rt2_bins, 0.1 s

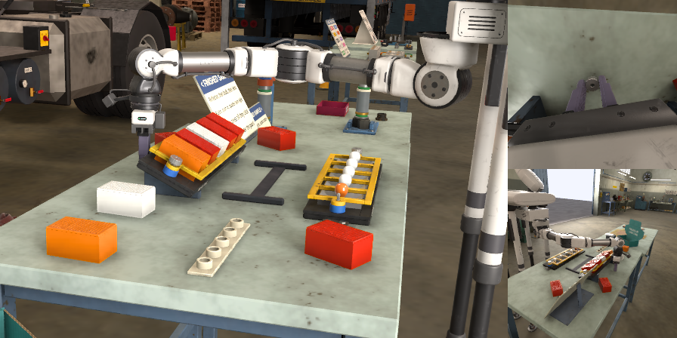R 889 116 34, 0 1 -100, 25 -97 -1, 25. Base. Camera 338 1579 427, 19 -95 -25, -98 -21 4

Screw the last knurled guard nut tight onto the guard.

0 123 129 141 128 128 142 210 128 128 128
